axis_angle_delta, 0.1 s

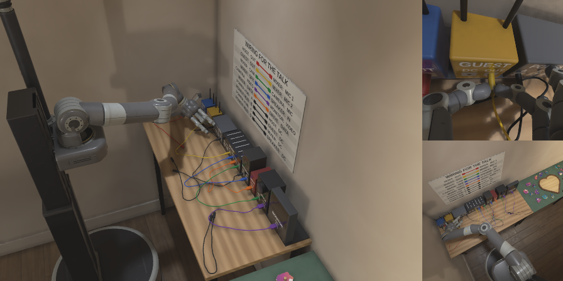R 740 334 43, 63 -29 -72, -12 -95 27, 4, tips 0 -15 158, 30 95 176, 0 12 162, -30 95 177. Base. Camera 155 -1349 1382, 26 72 -64, 94 -35 -1

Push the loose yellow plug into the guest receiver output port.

position: 0.7 -0.2 0.1; rotation: -0.14 0.18 -0.97 0.9; gripper: 0.0; thumb: 0.0 1.7 -1.1; index: 0.0 -0.1 0.0; middle: 0.0 -2.8 -2.0; ring: 0.0 -0.1 0.0
base: 0.0 0.0 0.0
